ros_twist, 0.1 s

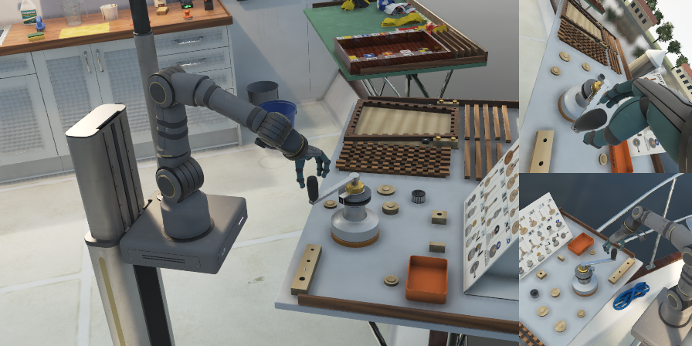R 423 4 243, 4 5 -100, 57 82 7, 52, tips 13 6 105, 20 70 106, 5 72 105. Base. Camera 727 -1302 1003, -28 83 -48, 96 28 -8

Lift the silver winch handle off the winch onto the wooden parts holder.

twist: {linear: {x: 0.002, y: 0.006, z: -0.084}, angular: {x: 0.00, y: 0.00, z: 0.00}}
gripper: {position: 0.044}
thumb: {thumb_x: 0.000, thumb_y: 0.000, thumb_z: 0.000}
index: {index_x: 0.000, index_y: -0.028, index_z: 0.001}
middle: {middle_x: 0.000, middle_y: 0.000, middle_z: 0.000}
cmd_vel: {linear: {x: 0.000, y: 0.000}, angular: {z: 0.00}}
